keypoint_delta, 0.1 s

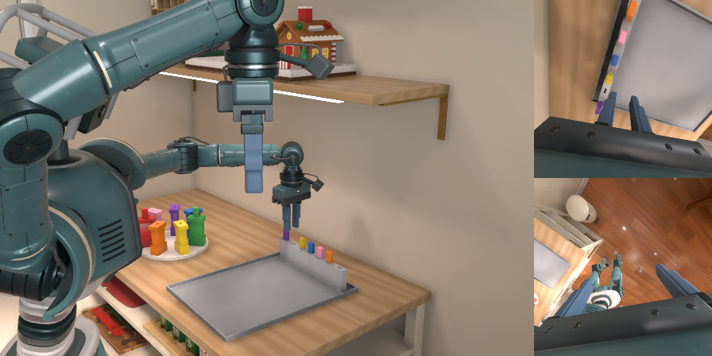R -18 197 703, 0 100 0, 1 0 -100, 110. L 65 589 1513, -1 100 -1, -73 -1 -68, 24. Base. Camera 737, 0 28 96, 100 1 0

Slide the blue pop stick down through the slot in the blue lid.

R499500500 L541516484500501505506500498 B500500500
